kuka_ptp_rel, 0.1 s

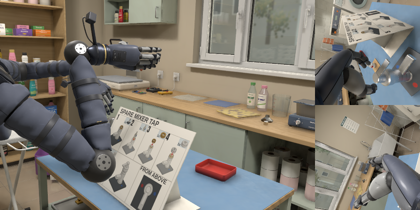R joints 46 16 -21 142 -3 -96 127, 522 -142 504, 79 60 10, 61 -78 -17, 96, tips 15 -12 123, 21 106 124, 4 106 125, -13 107 122, -28 104 102. L joints 70 63 -67 114 90 -53 -50, 528 195 228, 47 2 -88, -5 100 0, 52, tips 15 -13 124, 24 -80 125, 7 -80 125, -10 -41 66, -22 -39 59. Torso joints 737. Base. Camera 65 -1023 527, 50 84 -21, 86 -50 3

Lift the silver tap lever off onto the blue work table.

L: PTP_REL {A1 -0.96, A2 -0.77, A3 -0.34, A4 -1.39, A5 -0.43, A6 0.86, A7 -1.06}
L: GRIP(52.5)
